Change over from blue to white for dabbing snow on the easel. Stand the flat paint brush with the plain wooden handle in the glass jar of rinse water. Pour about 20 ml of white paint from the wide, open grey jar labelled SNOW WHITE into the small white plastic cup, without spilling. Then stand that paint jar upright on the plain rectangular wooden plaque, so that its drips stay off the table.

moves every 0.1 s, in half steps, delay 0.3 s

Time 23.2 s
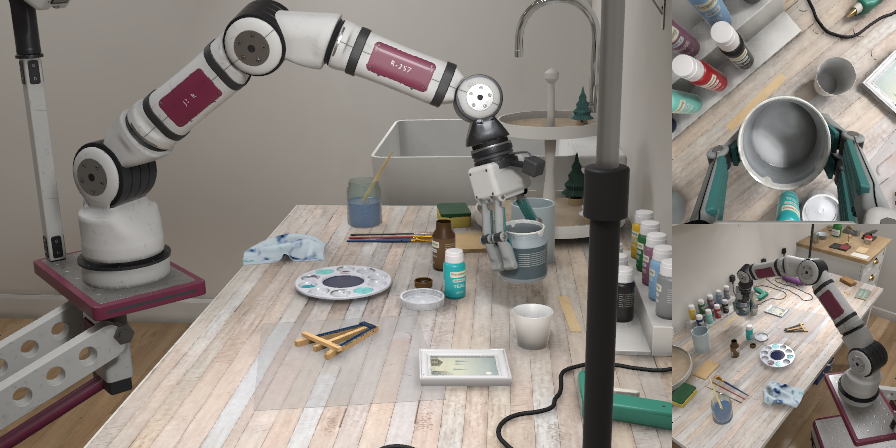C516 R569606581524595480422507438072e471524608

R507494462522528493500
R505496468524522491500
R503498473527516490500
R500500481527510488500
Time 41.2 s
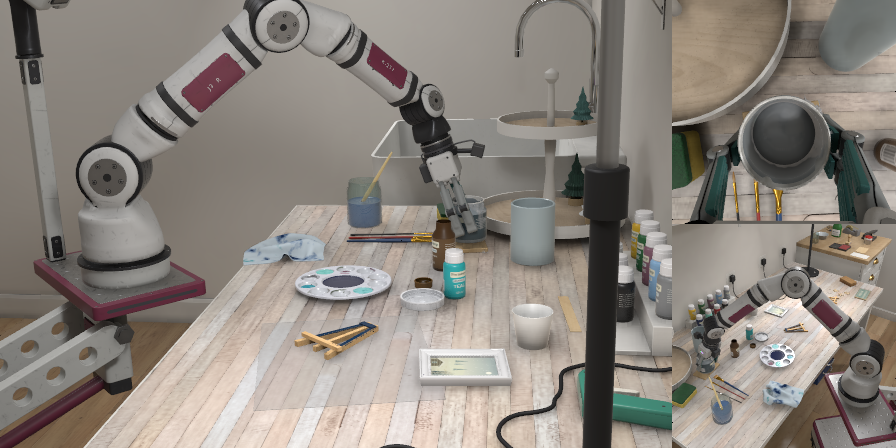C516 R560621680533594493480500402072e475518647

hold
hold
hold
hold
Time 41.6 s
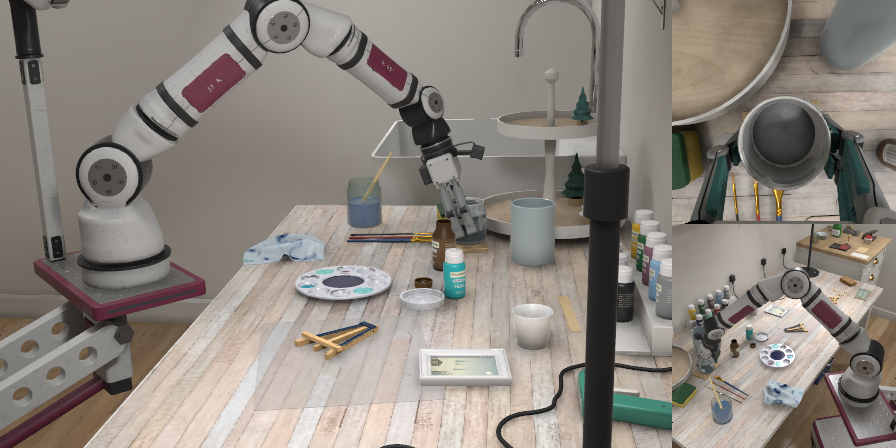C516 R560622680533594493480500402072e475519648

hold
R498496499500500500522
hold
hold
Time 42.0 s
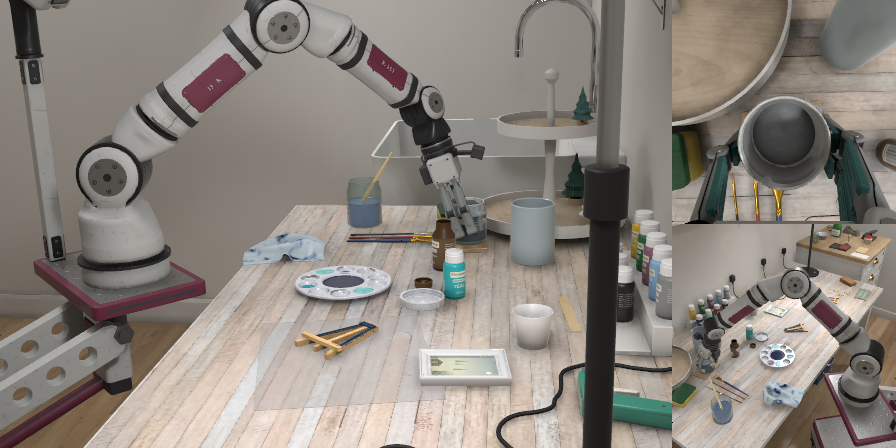C516 R560622680533594493480500402072e475519648

hold
hold
hold
hold
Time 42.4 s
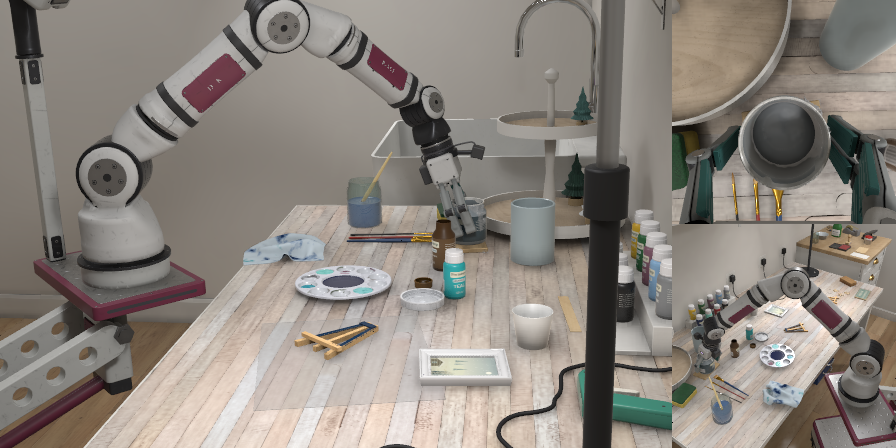C516 R560622680533594493480500402095e475519648

R496484501
R493464502501500498503
R487438500
R479420499500500500511
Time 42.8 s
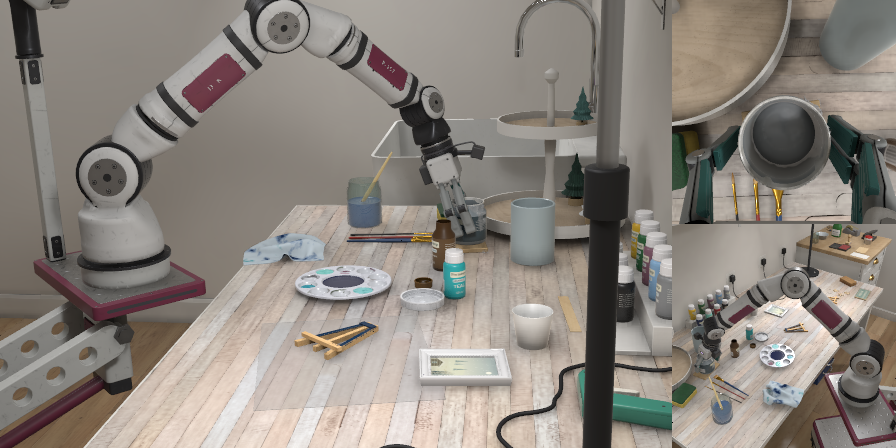C516 R560622680533594493480500402095e475519648

R469408498
R461410497500502500510
R458420494
R460436494499500502506
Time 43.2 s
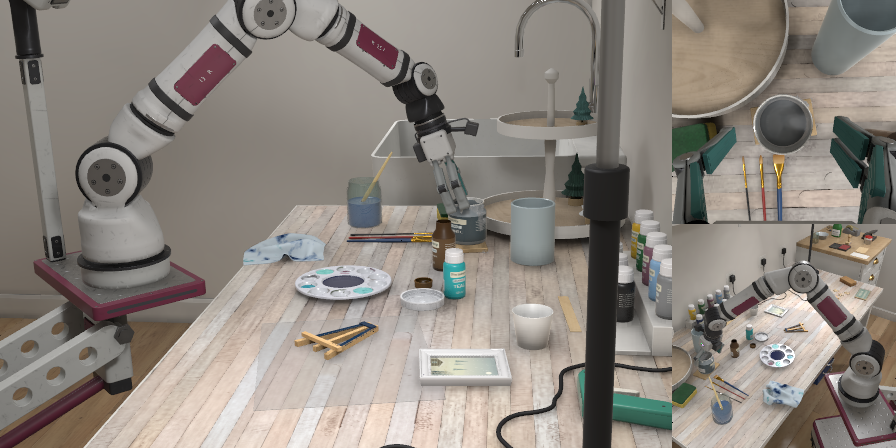C516 R557608681534594493480500402107e470512646

R466452494
R475466498
R486482497
R494492498
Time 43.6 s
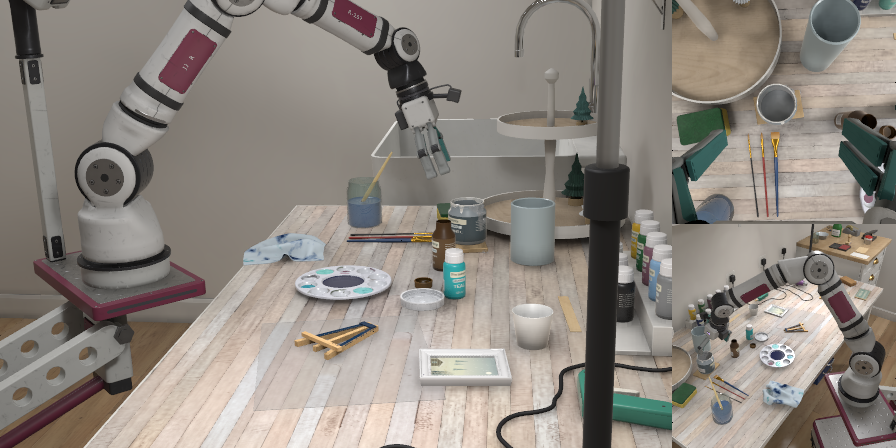C516 R548592679534594493479500402120e458502644

hold
hold
hold
hold
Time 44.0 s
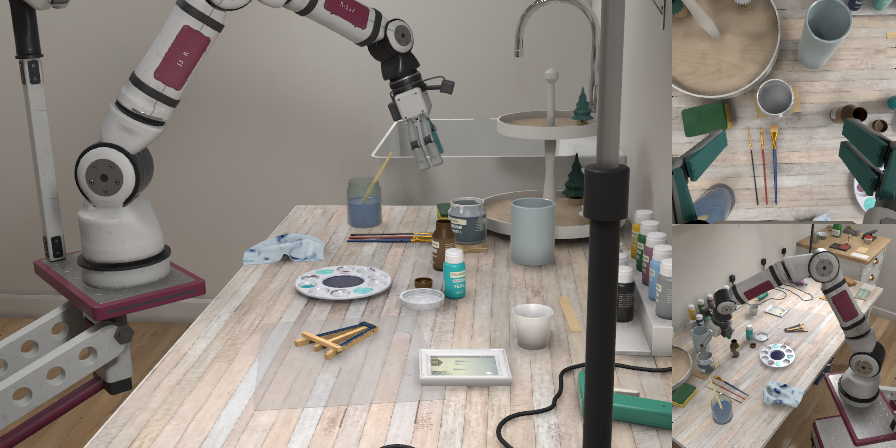C516 R546590679533594492479500402120e455500644

hold
hold
hold
hold
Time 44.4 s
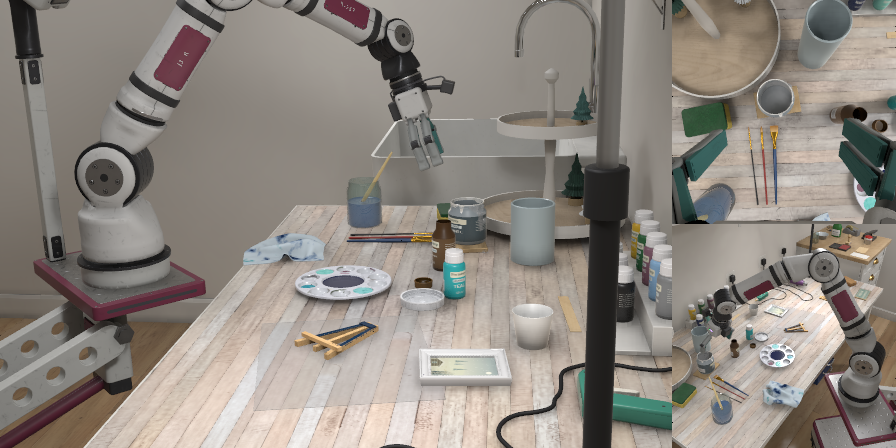C516 R546590679533594492479500402120e455500644

hold
hold
hold
hold
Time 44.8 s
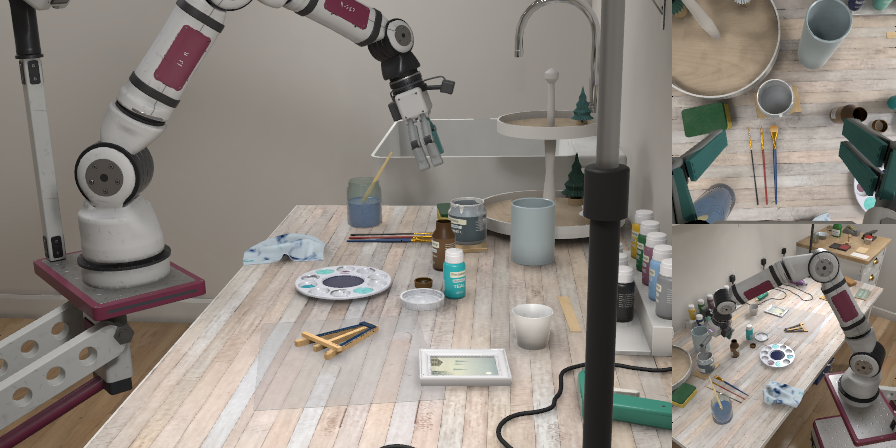C516 R546590679533594492479500402120e455500644

hold
hold
hold
hold
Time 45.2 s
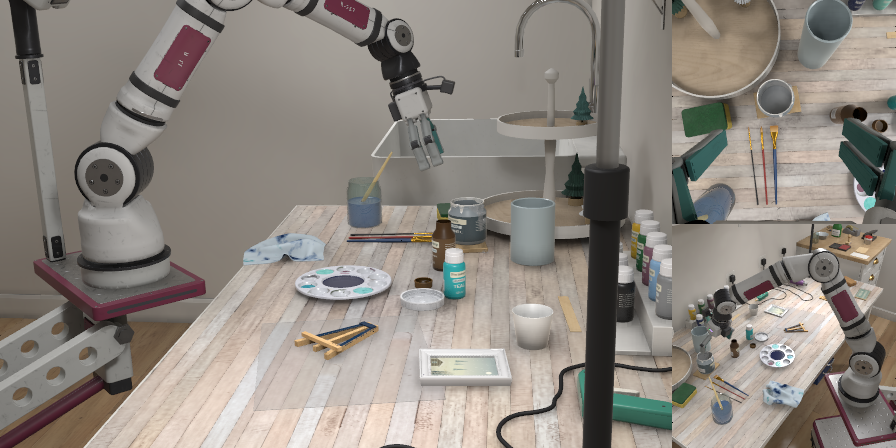C516 R546590679533594492479500402120e455500644

done
